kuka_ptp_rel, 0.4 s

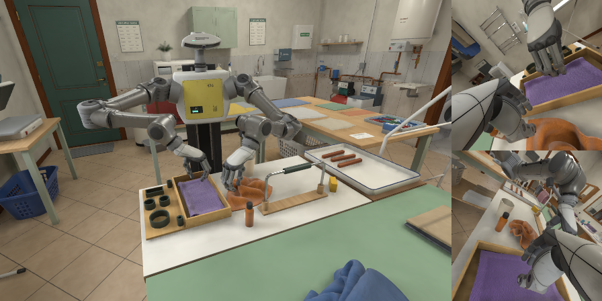R joints 67 57 -69 115 87 -48 -7, 599 -87 888, 1 3 -100, 24 97 3, 26, tips 15 29 134, 25 72 135, 7 72 135, -11 72 132. L joints 54 33 -42 99 63 -70 0, 688 41 883, 3 -3 -100, -49 87 -4, 26, tips 15 -29 134, 25 -72 135, 7 -72 135, -11 -72 131. Torso joints 657. Base. Camera 1399 -105 1344, -90 15 -41, 18 98 -3

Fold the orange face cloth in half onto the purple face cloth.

R: PTP_REL {A1 -0.87, A2 -5.78, A3 -1.02, A4 -1.40, A5 -19.60, A6 -2.27, A7 26.28}
R: GRIP(26.3)
L: PTP_REL {A1 -8.67, A2 9.43, A3 4.69, A4 9.72, A5 -3.73, A6 -0.23, A7 8.04}
L: GRIP(26.5)
